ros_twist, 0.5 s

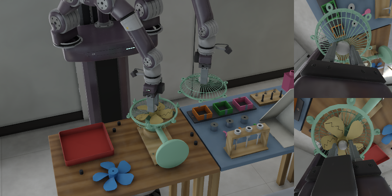R 403 91 891, 0 -1 -100, 77 -63 1, 38. L 384 328 967, -1 -1 -100, 87 -49 0, 42. Base. Camera 1607 -294 1792, -79 24 -56, 30 95 -3

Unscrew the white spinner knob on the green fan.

right_twist: {linear: {x: -0.002, y: 0.004, z: -0.002}, angular: {x: -0.01, y: 0.00, z: -2.16}}
right_gripper: {position: 0.038}
left_twist: {linear: {x: 0.000, y: 0.000, z: 0.000}, angular: {x: 0.00, y: 0.00, z: 0.00}}
left_gripper: {position: 0.032}
cmd_vel: {linear: {x: 0.000, y: 0.000}, angular: {z: 0.000}}
